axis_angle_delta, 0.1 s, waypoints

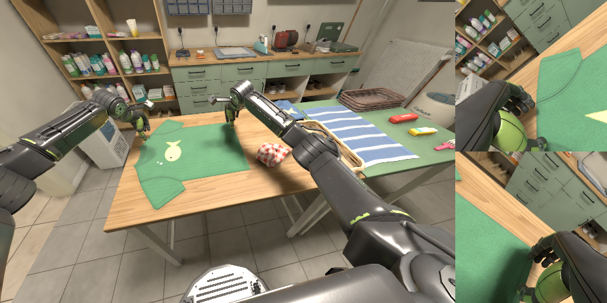R 691 -154 54, 0 -1 -100, 100 1 0, 43, tips 16 21 124, 21 78 125, 4 81 125, -12 80 122, -28 82 109. L 691 225 57, 1 0 -100, -100 0 -1, 50, tips 15 -15 124, 21 -79 125, 4 -79 125, -12 -80 122, -28 -82 109. Base. Head -12 45. Camera 104 -16 470, 69 -15 -71, -21 -98 0

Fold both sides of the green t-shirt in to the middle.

right position: 0.1 0.0 -0.2; rotation: 0.21 0.48 -0.85 0.6; gripper: 4.3; thumb: 0.0 -0.7 0.1; index: 0.0 0.1 0.0; middle: 0.0 -0.2 0.0; ring: 0.0 0.0 0.0; little: 0.0 0.0 0.0
left position: 0.0 0.0 0.0; rotation: 0.24 0.96 -0.12 0.4; gripper: 5.0; thumb: 0.0 0.0 0.0; index: 0.0 0.0 0.0; middle: 0.0 0.0 0.0; ring: 0.0 0.0 0.0
base: 0.0 0.0 0.0
head: -0.5 0.0
